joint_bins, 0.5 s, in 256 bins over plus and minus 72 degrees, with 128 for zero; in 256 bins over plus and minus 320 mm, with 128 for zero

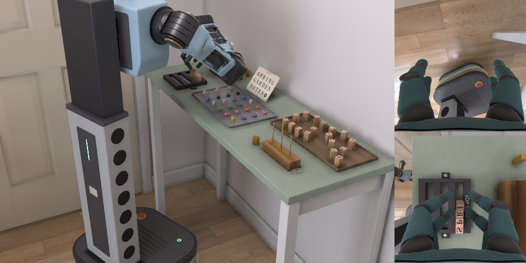R joints 46 12 -60 98 49 -82 86, 451 86 892, 16 43 -89, 94 -34 1, 24, tips 19 -20 131, 19 20 131, -19 17 130, -19 -17 129. L joints 15 48 -102 63 -155 14 45, 145 378 464, 0 0 -100, 87 -49 0, 112, tips 19 66 131, 19 -66 131, -19 -66 131, -19 66 131. Torso joints 695. Base. Camera -977 -1303 1626, 64 61 -47, 69 -73 -1

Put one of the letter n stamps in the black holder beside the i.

122 168 144 153 159 119 93 54 128 128 128 128 128 128 128 129 128 128 127 129 128 128 128 127 128 128 128 255 128 128 128 128 128 128 128 128 128 128 128 128 128 128 128 128
